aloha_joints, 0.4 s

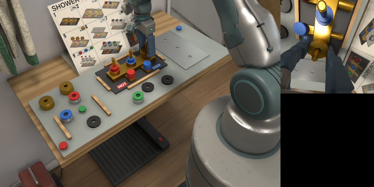R joints 5 43 99 0 38 88, 601 -55 77, 0 0 -100, 100 -5 0, 50. Torso joints 185. Camera -152 469 773, 57 -38 -73, -58 -81 -4
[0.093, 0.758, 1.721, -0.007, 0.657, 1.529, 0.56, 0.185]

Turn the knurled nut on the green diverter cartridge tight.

[0.115, 0.752, 1.734, -0.005, 0.645, 2.005, 0.44, 0.185]
